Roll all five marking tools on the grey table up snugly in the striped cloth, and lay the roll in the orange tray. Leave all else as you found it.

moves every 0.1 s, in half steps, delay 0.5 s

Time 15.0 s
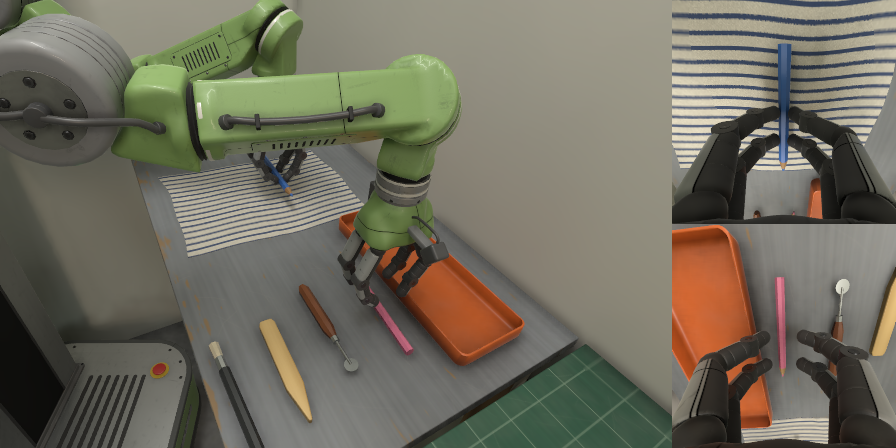C538 R524598343500600500410500457029t518478646i518522646m482522646r482478646e448532329 L481600416501600500589499545007t518511646i518488646m482488646r482512646e408563416

R490548499511500480500t500502500i500499500m500499500r500501500 L500540497t500498499i500503499m500503499r500497499
R494536500t500504500i500496500m500496500r500504500 L501526499t500501500i500499500m500499500r500501500
R496524499499500501500t500502500i500497500m500497500r500503500 L499514499t500501500i500499500m500499500
R493514499494500511500t500501501i500499501m500499501r500501501 Lt500502500i500498500m500498500r500502500
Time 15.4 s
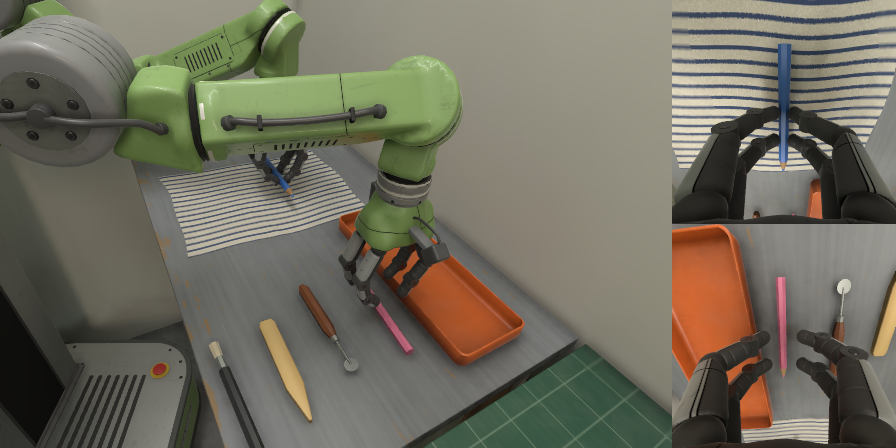C538 R525599344501600500410501457029t518478646i518522646m482522646r482478646e448532329 L481601416500600500589500545007t518511646i518488646m482488646r482512646e408562416

R493506499490500516500t500504501i500496501m500496501r500504501 Lt500503500i500497500m500498500r500503500
R492504497490500516500t500504500 Lm500497500
R492502497494500511500t500506500i500496500m500496500r500505500 Lt500502500r500503500
Rt500506499i500495500m500496500r500506499 L499494501t500502500m500498500
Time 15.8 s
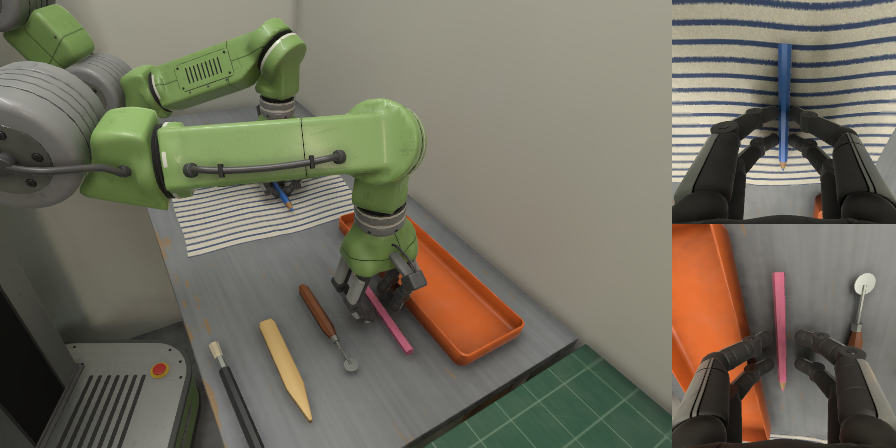C538 R524608344511599506410513458022t518481646i518519646m482519646r482480646e440541327 L482608415500600500590500544010t518512646i518487646m482487647r482513647e407565416

R496502499t500505500i500495500m500495500r500506500 L499474501
Rt500501500i500499500m500495500r500505500 L497452503t500503500i500497500m500497500r500503500
Rt500502499i500497499m500497499r500502499 L492444517t500508500i500491500m500492500r500508500
Rt500506497i500492496m500493496r500507496 L483452537t500513500i500486500m500486500r500513500
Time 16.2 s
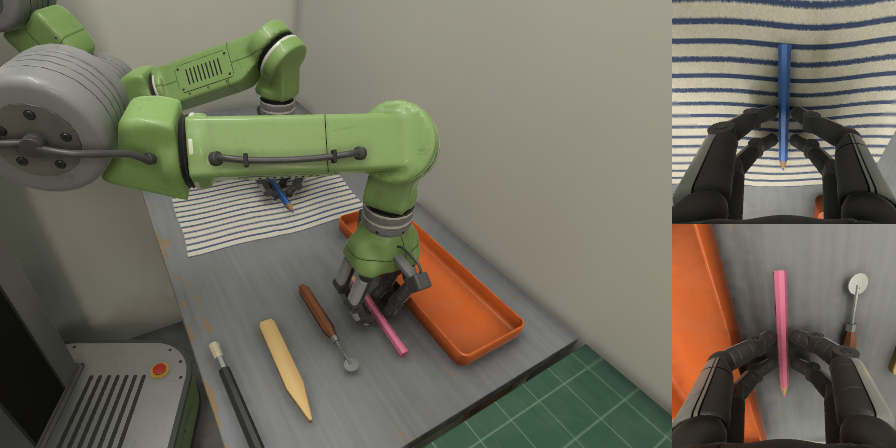C538 R523609343501600500410501457014t518485647i518515647m482515647r482484647e445538328 L482608415500600500590500544015t518515646i518484646m482485647r482515647e407565416

Rt500509496i500487494m500488494r500512494 L473472564t500517500i500483500m500483500r500517500
Rt500510496i500486494m500487494r500513494 L465490586t500518500i500481500m500481500r500519500
L460500599t500518500i500481500m500481500r500519500
R496498499i500487495r500512495 L458502602t500518500i500480500m500480500r500520500
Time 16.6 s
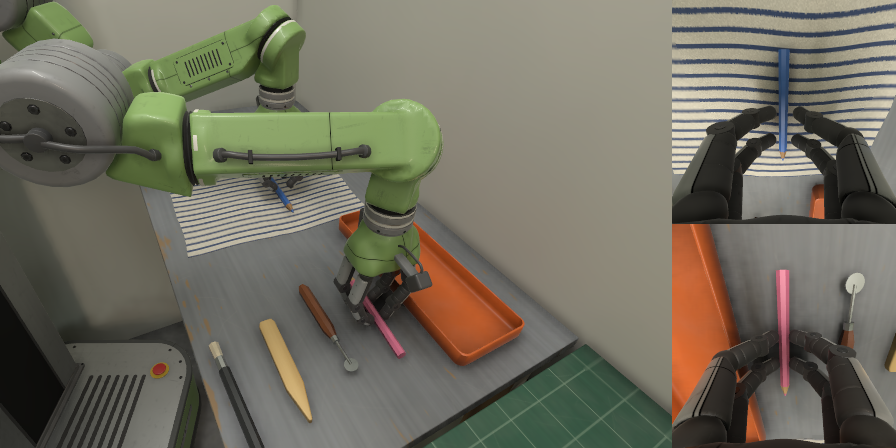C538 R522609343500600500410500457010t518487647i518513647m482513647r482487647e447537329 L481602416500600500590500544019t518518646i518483646m482483647r482518647e408564416

R497486497 L459502600t500518500i500481500m500480500r500519500
R499470499 L458502599t500517500i500481500m500481500r500519500
R497448506 L460500599503498500500t500519500i500481500m500481500r500519500
R486438517 L460502593t500518500i500482500m500483500r500518500
